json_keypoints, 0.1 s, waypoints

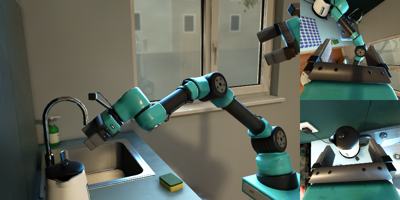R 904 -97 305, 82 -11 -56, -8 -99 8, 94. L 408 140 578, 66 -65 -38, -37 -72 59, 94. Camera 1017 769 606, -35 -91 -21, -93 36 -3
{"right": {"points": [805.1, -83.9, 371.6, 908.6, -40.5, 300.6, 899.3, -153.8, 309.1]}, "left": {"points": [328.7, 217.8, 623.5, 387.1, 99.1, 611.8, 429.3, 181.1, 544.9]}}

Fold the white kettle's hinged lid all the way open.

{"right": {"points": [819.7, -83.4, 356.6, 927.4, -39.7, 292.1, 914.0, -152.9, 294.0]}, "left": {"points": [328.7, 217.9, 623.5, 386.9, 99.0, 611.8, 429.2, 181.0, 544.8]}}
